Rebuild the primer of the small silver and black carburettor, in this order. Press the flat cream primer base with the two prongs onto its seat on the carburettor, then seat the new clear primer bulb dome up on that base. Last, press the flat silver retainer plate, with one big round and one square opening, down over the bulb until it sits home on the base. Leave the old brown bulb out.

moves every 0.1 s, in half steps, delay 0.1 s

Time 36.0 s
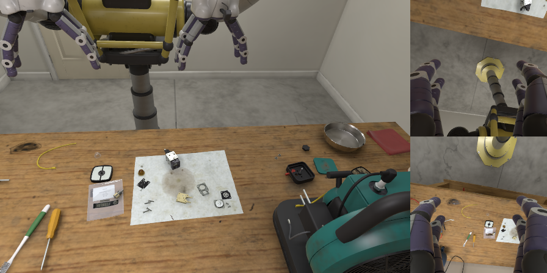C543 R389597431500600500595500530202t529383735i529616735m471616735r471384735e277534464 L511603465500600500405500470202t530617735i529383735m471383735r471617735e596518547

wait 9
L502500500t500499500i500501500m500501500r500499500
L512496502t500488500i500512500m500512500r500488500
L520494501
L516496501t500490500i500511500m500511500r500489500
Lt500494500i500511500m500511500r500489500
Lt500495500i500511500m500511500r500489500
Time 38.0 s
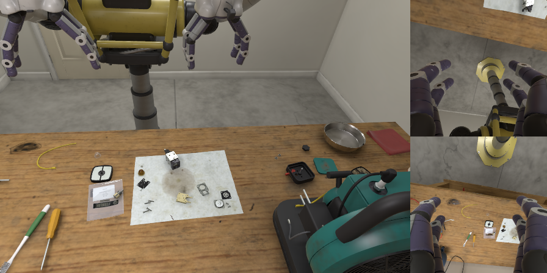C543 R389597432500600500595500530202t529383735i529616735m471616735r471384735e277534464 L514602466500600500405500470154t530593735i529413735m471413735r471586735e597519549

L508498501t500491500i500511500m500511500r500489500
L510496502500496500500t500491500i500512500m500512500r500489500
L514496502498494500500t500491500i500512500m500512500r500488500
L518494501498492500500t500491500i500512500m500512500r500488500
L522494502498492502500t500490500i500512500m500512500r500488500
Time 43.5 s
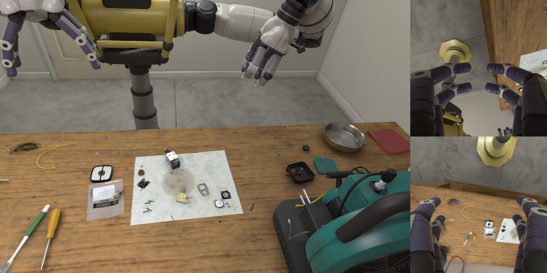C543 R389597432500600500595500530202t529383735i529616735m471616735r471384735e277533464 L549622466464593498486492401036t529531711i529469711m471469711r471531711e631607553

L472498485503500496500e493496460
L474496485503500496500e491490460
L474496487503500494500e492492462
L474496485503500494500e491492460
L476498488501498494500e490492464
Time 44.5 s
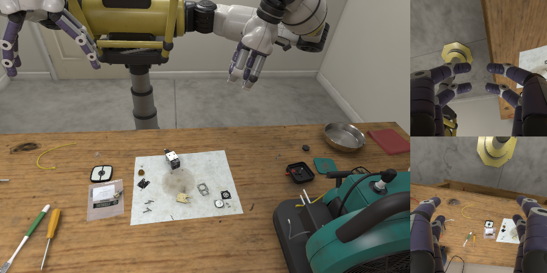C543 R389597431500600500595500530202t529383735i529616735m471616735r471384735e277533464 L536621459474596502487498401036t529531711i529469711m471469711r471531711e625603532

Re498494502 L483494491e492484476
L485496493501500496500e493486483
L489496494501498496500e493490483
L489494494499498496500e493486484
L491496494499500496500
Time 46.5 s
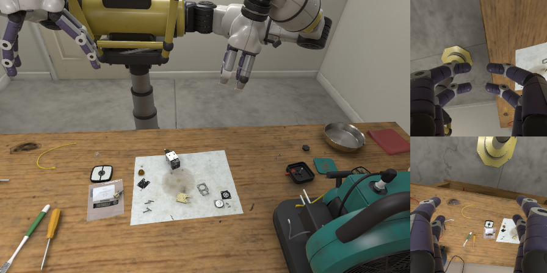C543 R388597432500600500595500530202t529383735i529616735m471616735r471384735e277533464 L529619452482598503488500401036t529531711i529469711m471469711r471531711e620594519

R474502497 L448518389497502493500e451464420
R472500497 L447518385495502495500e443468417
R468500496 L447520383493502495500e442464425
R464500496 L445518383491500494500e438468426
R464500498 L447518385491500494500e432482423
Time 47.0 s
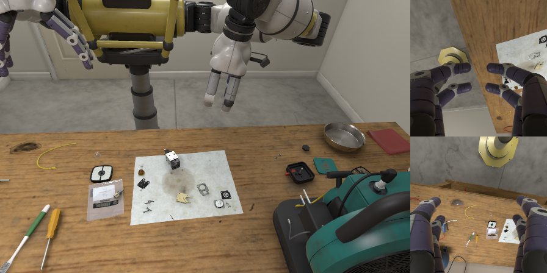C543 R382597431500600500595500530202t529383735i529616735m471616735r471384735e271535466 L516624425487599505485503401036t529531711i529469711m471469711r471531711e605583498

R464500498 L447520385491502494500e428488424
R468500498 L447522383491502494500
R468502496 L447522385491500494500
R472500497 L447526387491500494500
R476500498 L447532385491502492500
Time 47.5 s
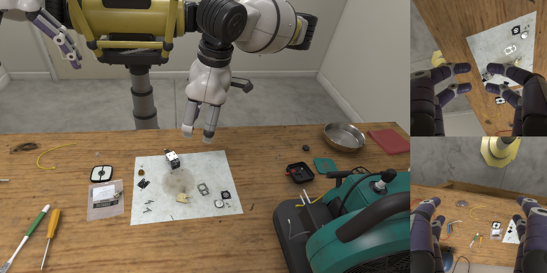C543 R373597430500600500595500530202t529383735i529616735m471616735r471384735e264538469 L503629395491599505483503402036t529531711i529469711m471469711r471531711e584580477

R482500497 L449540387491502492500
R488500498 L450548392491502492500
L454554401
R498500500 L460556414490500496500
L471548434
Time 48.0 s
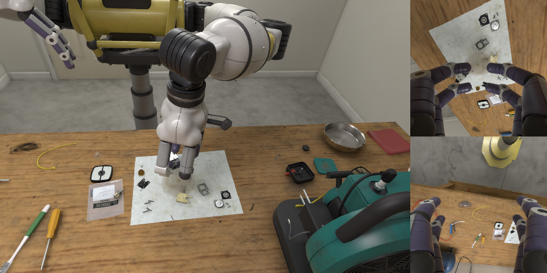C543 R369597430500600500595500530202t529383735i529616735m471616735r471384735e261539471 L490640368495600505481504402036t529531711i529469711m471469711r471531711e557582460

L480542454490500496500
L488524474
L496508489
L498498498
hold
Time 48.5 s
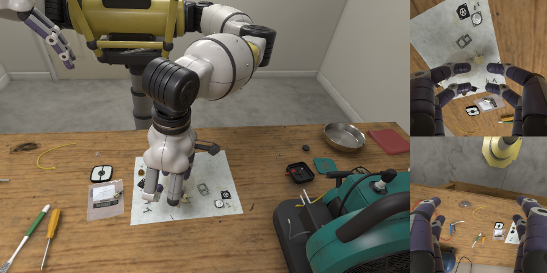C543 R369597430500600500595500530202t529383735i529616735m471616735r471384735e261539471 L485648357497600503481502402036t529531711i529469711m471469711r471531711e547585455

hold
hold
hold
hold
hold
L500512500
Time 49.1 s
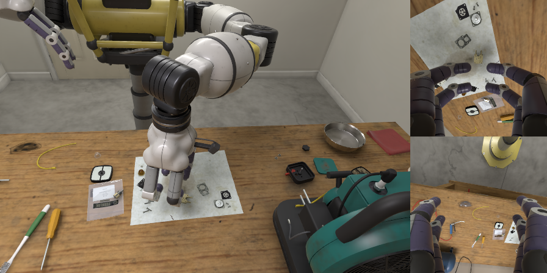C543 R369597430500600500595500530202t529383735i529616735m471616735r471384735e261539471 L485648357497600501481500402036t529531711i529469711m471469711r471531711e548585456

L500524500500502500500
L502538502500506500500
L502544502500506500500
L501550504500504500500
L500548502
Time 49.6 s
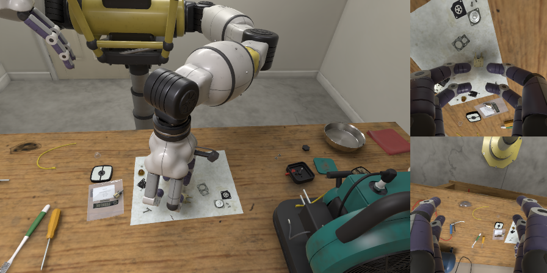C543 R369597430500600500595500530202t529383735i529616735m471616735r471384735e261539471 L485656357498600501478500403036t529531711i529469711m471469711r471531711e549588456

L500538502
L498526500
L500510500
hold
hold
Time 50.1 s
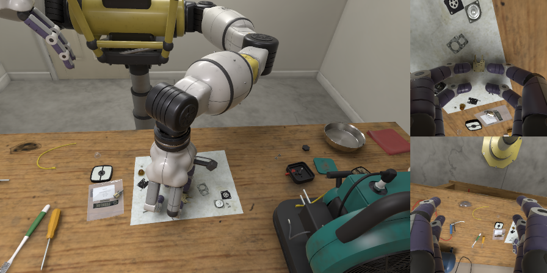C543 R369597430500600500595500530202t529383735i529616735m471616735r471384735e261539471 L485663358498600501477500403036t529531711i529469711m471469711r471531711e550592456

hold
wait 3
L500502500t500488500i500512500m500512500r500488500
Lt500498499i500503499m500503499r500497499
Lt500497500i500504500m500504500r500497500
Lt500499500i500505500m500505500r500495500
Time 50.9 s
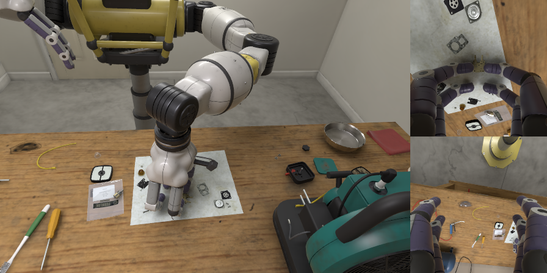C543 R369597430500600500595500530202t529383735i529616735m471616735r471384735e261539471 L485664358497600501477500403025t529526710i529475710m471475710r471525710e551593456

L500500500t500497500i500505500m500505500r500496500
Lt500496500i500505500m500505500r500495500
Lt500500499i500502499m500501499r500499499
Lt500498498i500505497m500503498r500496498
Lt500496497i500509495m500506496r500494496
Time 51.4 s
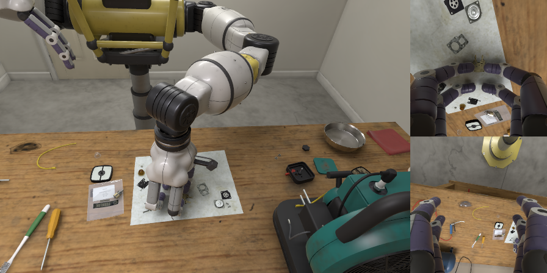C543 R369597430500600500595500530202t529383735i529616735m471616735r471384735e261539471 L485663358497600501477500403021t529524711i529478711m471480710r471521710e551592456

L500494500t500494497i500509495m500507496r500493496
L500484500t500493497i500510496m500506498r500494498
L498466500
L498448502500504500500
L495420517500514500500i500511495
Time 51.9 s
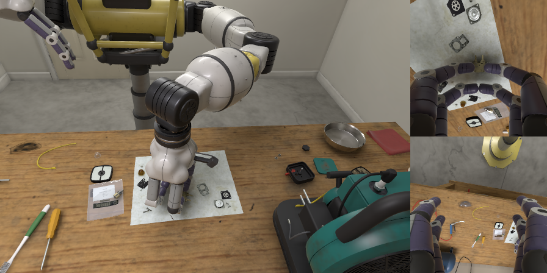C543 R369597430500600500595500530202t529383735i529616735m471616735r471384735e261539471 L485659357497600501477500403020t529524711i529478711m471488707r471513706e550591456

L489408539500524500500
L477424575500538500500
L469460608502550500500
L464490624502556500500i500510495r500501500e560496529
L466500626504556501500t500494497i500509496m500499501r500501501
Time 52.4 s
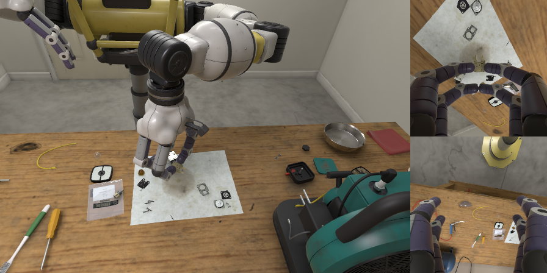C543 R368597430500600500595500530202t529383735i529616735m471616735r471384735e261539471 L480642375498600499448498414020t529524711i529479711m471488707r471513707e558583460

L467500620508552501500
L472500605508546501500i500508496r500501501
L477504583510538502500t500495497m500498500
L485504562508526501500i500507496r500502500
L493502531508514501500m500498501r500502501
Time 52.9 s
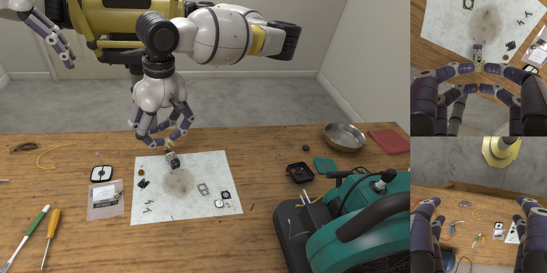C543 R369597430500600500595500530202t529383735i529616735m471616735r471384735e261539471 L473642401499600499418498442020t529524711i529478711m471487707r471514707e569584466

L498502510
Lt500494497i500509496m500502500r500499500
Lm500503499r500498499
hold
Lm500501499
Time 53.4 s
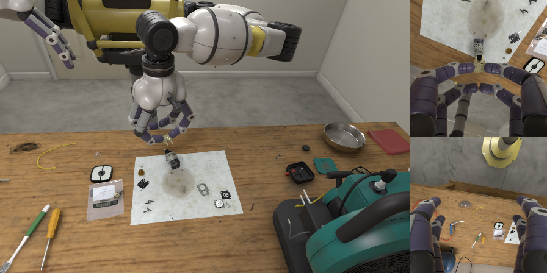C543 R369597430500600500595500530202t529383735i529616735m471616735r471384735e261539471 L473642404498600502416500445020t529524711i529478711m471487708r471514708e570584466

L500500500m500499500
Lt500495497i500508496r500501500
Lm500498501
Lr500502501
Lr500501500
Lt500494497r500499500
L505508495i500509496m500501500
L508516487m500501499
L513526482
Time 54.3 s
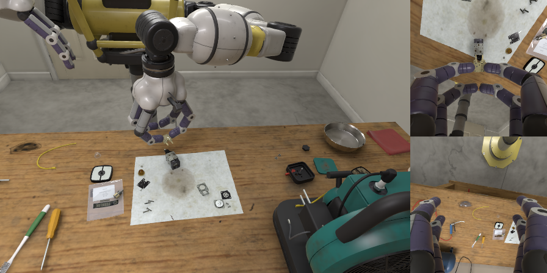C543 R369597430500600500595500530202t529383735i529616735m471616735r471384735e261539471 L473643404498600502416500445020t529524711i529478711m471486708r471514707e570585466

L516528478
L518532477
L518532477
L513528484t500495497i500508496m500499501r500501500
L507520493
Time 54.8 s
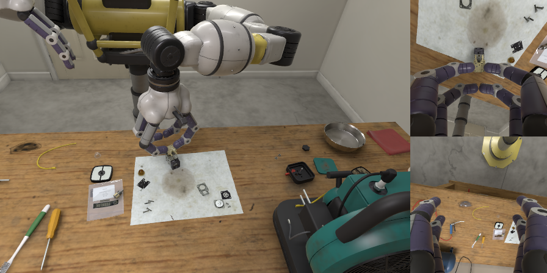C543 R369597430500600500595500530202t529383735i529616735m471616735r471384735e261539471 L477650398498600503416500446020t529524711i529478711m471487707r471514707e571589466

hold
hold
L498500500
hold
Li500509496
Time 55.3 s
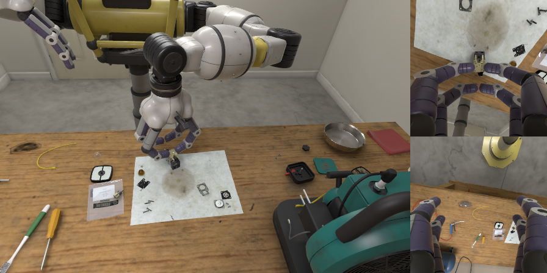C543 R369597430500600500595500530202t529383735i529616735m471616735r471384735e261539471 L478653397498600502416500445020t529524711i529478711m471486708r471514707e571590466

hold
L500502500
L500506500
L500508500
L500508500
L500506500
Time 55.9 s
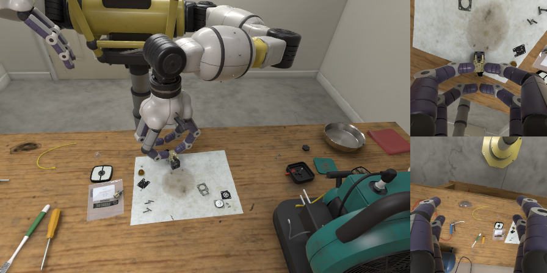C543 R369597430500600500595500530202t529383735i529616735m471616735r471384735e261539471 L478654397498600502416500445020t529524711i529478711m471486708r471514707e571591466

L500508500
L500508500t500494497i500509495m500501499r500499500
L500500500i500510495m500502499r500498499
Lt500493497
hold
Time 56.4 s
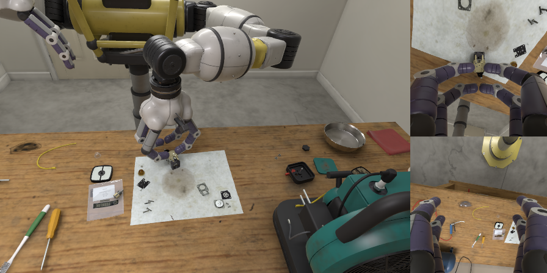C543 R369597430500600500595500530202t529383735i529616735m471616735r471384735e261539471 L477655397498600502416500445020t529524711i529478711m471487707r471514707e571591466

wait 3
Lt500495497i500509496
Lt500498499i500503499
Lt500501500i500499500m500499500r500501500
Lt500503500i500497500m500497500r500503500
Lt500506500i500494500m500494500r500506500
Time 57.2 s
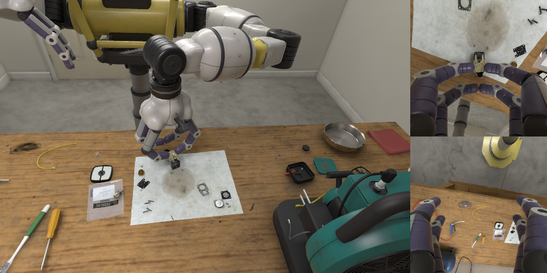C543 R369597430500600500595500530202t529383735i529616735m471616735r471384735e261539471 L477654397498600502416500445020t529524711i529478711m471488707r471513707e571591466

Li500494500m500487502r500512502
Lt500502500m500488503r500511503
Lm500491503r500508503
Lt500499500i500499499r500504502
Li500500499m500498501r500502501
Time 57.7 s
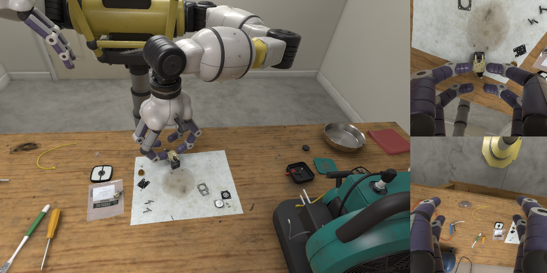C543 R369597430500600500595500530202t529383735i529616735m471616735r471384735e261539471 L477655397498600502416500445032t529529711i529472711m471474710r471526709e571591466

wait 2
L500498500m500499500r500501500
L500496500
L500494500
L500490500
L500482500
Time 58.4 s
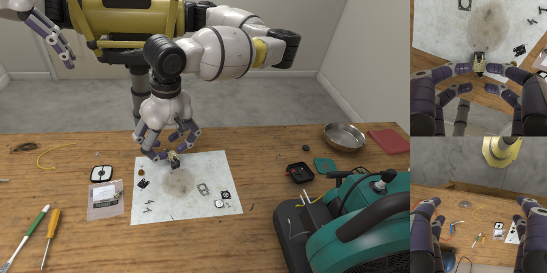C543 R369597430500600500595500530202t529383735i529616735m471616735r471384735e261539471 L477654397498600502416500445032t529529711i529472711m471472710r471528710e571591466

L490466500
L473454501
L437460503500502498500
L402474505500504498500
L377492507500506498500
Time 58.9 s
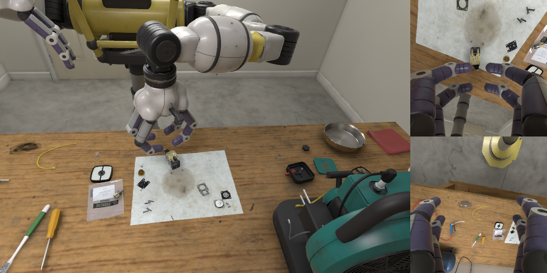C543 R369597430500600500595500530202t529383735i529616735m471616735r471384735e261539471 L472645397498600502416499446032t529529711i529472711m471472710r471528710e566586464

L375498507500506500500
L375500509500506500500
L379500507498504502500
L377500507498504502500
L377502507498506502500
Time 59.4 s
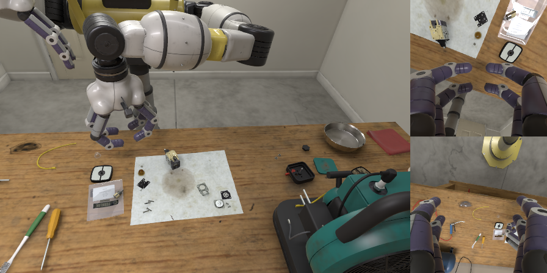C543 R369597430500600500595500530202t529383735i529616735m471616735r471384735e261539470 L440644400499600504414501449032t529529711i529472711m471472710r471528710e541584454

L389512507498506502500
L404524506497504504500
L437536503497504504500
L469540501
L492532501
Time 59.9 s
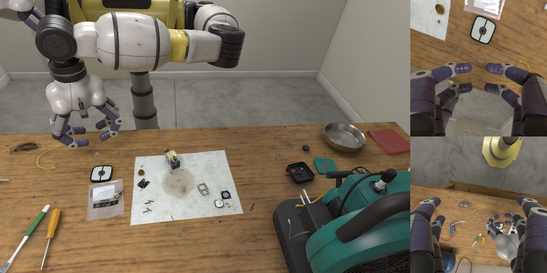C543 R368597430500600500595500530202t529383735i529616735m471616735r471384735e261539471 L414648401500600504412502453032t529529711i529472711m471472710r471528710e519584449

hold
hold
hold
hold
hold
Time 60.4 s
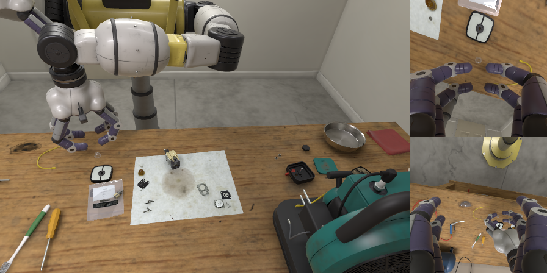C543 R368597430500600500595500530202t529383735i529616735m471616735r471384735e261539471 L413652402499600503411500454032t529529711i529472711m471472710r471528710e520587449

hold
L500522500
L502544500
L502558500
L500550498
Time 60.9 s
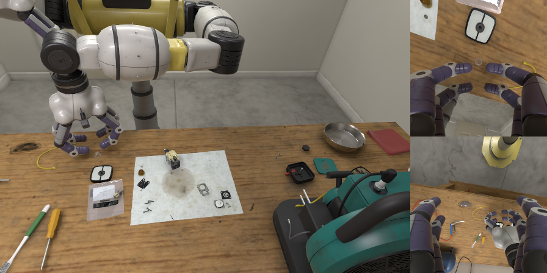C543 R369597430500600500595500530202t529383735i529616735m471616735r471384735e261539471 L413658402499600503411500454032t529529711i529472711m471472710r471528710e520589448

L500532500
hold
hold
hold
hold
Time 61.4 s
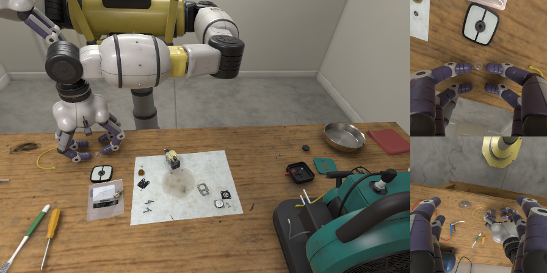C543 R369597430500600500595500530202t529383735i529616735m471616735r471384735e261539471 L413663401499600503411500454032t529529711i529472711m471472710r471528710e521593448

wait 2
Lt500487499i500512500m500512500r500488500
hold
Lt500489500i500511500m500511500r500489500
Lt500502500i500502499m500501499r500499499
Lt500501498i500503497m500501498r500499498
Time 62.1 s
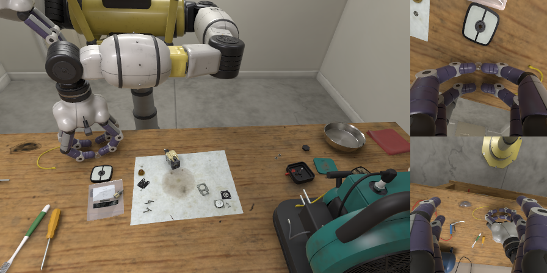C543 R369597430500600500595500530202t529383735i529616735m471616735r471384735e261539471 L413664401499600503411500454010t529517711i529482711m471483711r471517710e521593448

hold
Lt500497499i500504498m500503499r500497499
hold
hold
Li500504499m500502500r500498500
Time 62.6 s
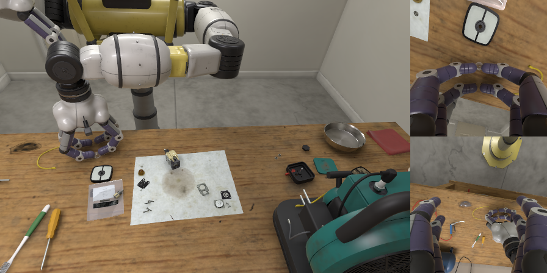C543 R369597430500600500595500530202t529383735i529616735m471616735r471384735e261539471 L413664401499600503411500454010t529518710i529483709m471485709r471515708e521593448

Lt500497499i500505498m500503499r500497499
Lt500496499i500506498m500503499r500497499
Li500507497m500503499r500497499
Lt500495498i500508497m500503499r500497499
hold
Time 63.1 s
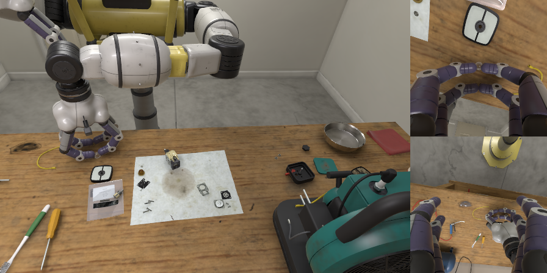C543 R369597430500600500595500530202t529383735i529616735m471616735r471384735e261539471 L413663401499600503411500454009t529517710i529483710m471488708r471512708e521593448

Li500508496
hold
hold
L500494500
L500486500
L500470500
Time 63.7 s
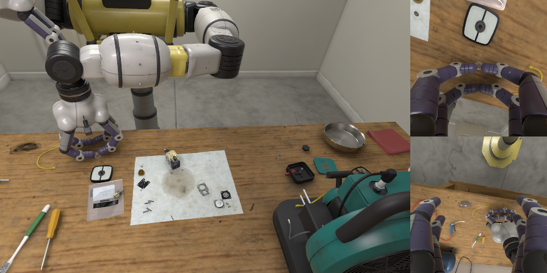C543 R369597430500600500595500530202t529383735i529616735m471616735r471384735e261539471 L413663401499600503411500454009t529517710i529483711m471489708r471511708e521593448

L502450500
L508422501
L518404501
L551420499
L585446499
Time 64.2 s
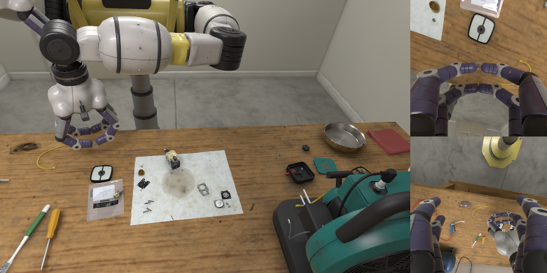C543 R369597430500600500595500530202t529383735i529616735m471616735r471384735e261539471 L415648402498600502411500454009t529517710i529483711m471489708r471511708e521585449

L608478499
L614494500
L618502500
L616502500502502498500e592496532
L620502501e594468543
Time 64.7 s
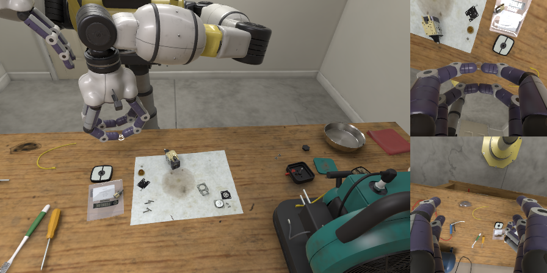C543 R369597430500600500595500530202t529383735i529616735m471616735r471384735e261539471 L440640401498600501411499454009t529517710i529483711m471489708r471511708e544583454

L618500500e588472544
L608500500e576488540
L596502498
L575502499
L553500501
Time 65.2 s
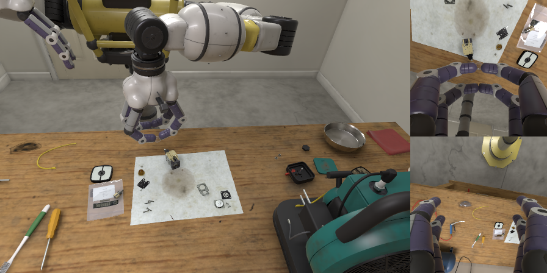C543 R369597430500600500595500530202t529383735i529616735m471616735r471384735e261539471 L469641401498600502411499455009t529517710i529483711m471489708r471511708e566579465

L528502501
hold
hold
hold
hold
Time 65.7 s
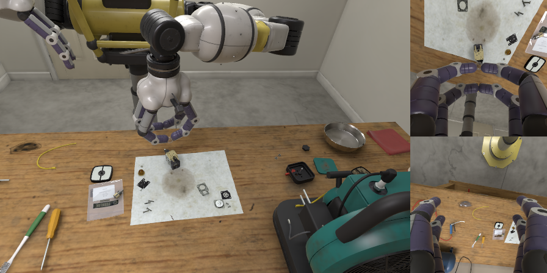C543 R369597430500600500595500530202t529383735i529616735m471616735r471384735e261539471 L476641401498600502411499454009t529517710i529483711m471489708r471511708e571580468

hold
hold
L503520492
L506540487
L509556485
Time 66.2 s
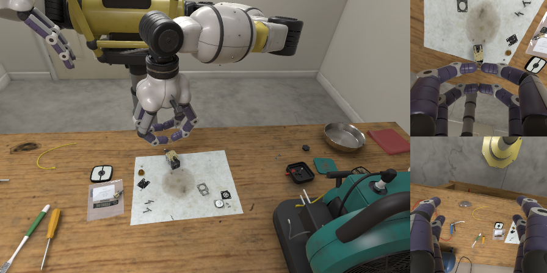C543 R368597430500600500595500530202t529383735i529616735m471616735r471384735e261539471 L476643400499600502411500454009t529517710i529483711m471489708r471511708e571580467

L506548487
L503530492
hold
hold
hold
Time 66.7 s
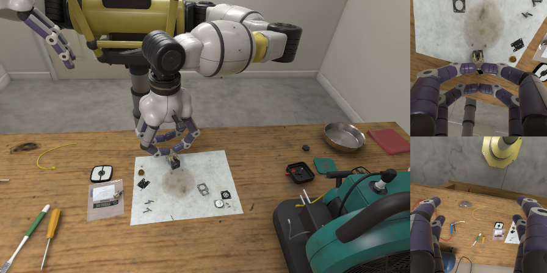C543 R369597430500600500595500530202t529383735i529616735m471616735r471384735e261539471 L478652398499600503411500454009t529517710i529483711m471489708r471511708e571585467

hold
hold
L500502500
L500504500
L500508500
L500508500
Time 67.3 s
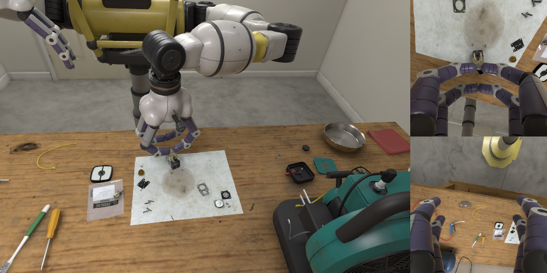C543 R369597430500600500595500530202t529383735i529616735m471616735r471384735e261539471 L478652398499600502411500454009t529517710i529483711m471489708r471511708e571586467

L500508500
L500508500
L500510500
L500500500
hold
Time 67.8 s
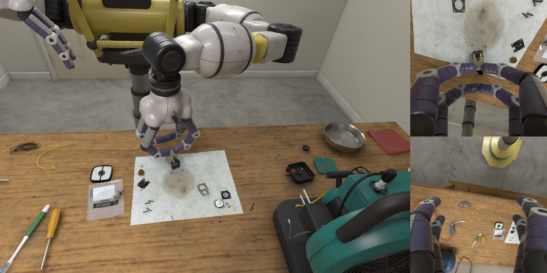C543 R369597430500600500595500530202t529383735i529616735m471616735r471384735e261539471 L478653398499600502411500454009t529517710i529483710m471489708r471511708e571586467

hold
hold
hold
hold
Lt500496498
L500500502t500499500i500503499m500501500r500499500
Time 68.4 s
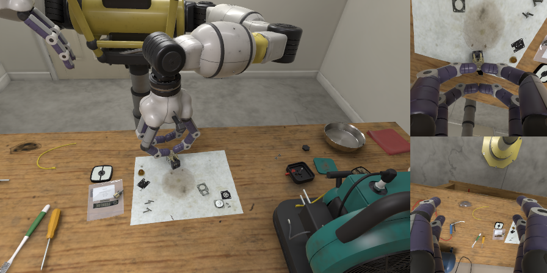C543 R369597430500600500595500530202t529383735i529616735m471616735r471384735e261539471 L478653398499600502411500454009t529517710i529483711m471489708r471511708e571586467

Lt500501500i500499500m500499500r500501500
Lt500503500i500497500m500497500r500503500
Lt500505500i500495500m500495500r500505500
Lt500510500i500489500m500488501r500512501
Lt500507500i500492500m500488502r500511502
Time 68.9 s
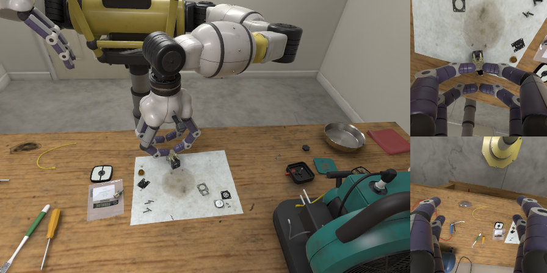C543 R369597430500600500595500530202t529383735i529616735m471616735r471384735e261539471 L478653398499600502411500454017t529522710i529479711m471485708r471515708e571586467

Li500496500r500509502
hold
Lt500499500m500498501
Lt500499500
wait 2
L500498500
L500494500
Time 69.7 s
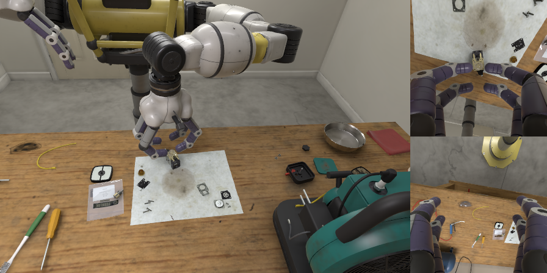C543 R369597430500600500595500530202t529383735i529616735m471616735r471384735e261539471 L478653398499600502411500454028t529527710i529473711m471474710r471526710e571586467

L500488500
L500482498
L510470490
L522462477
L545468453
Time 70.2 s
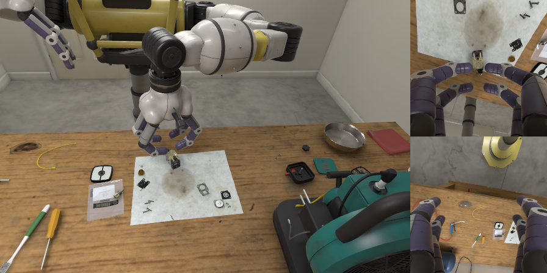C543 R369597430500600500595500530202t529383735i529616735m471616735r471384735e261539471 L478649397499600502411500455028t529527710i529473711m471474710r471526710e571584467

L565484428502500500500
L582496413
L587502410
L580504416498500500500
L570506425
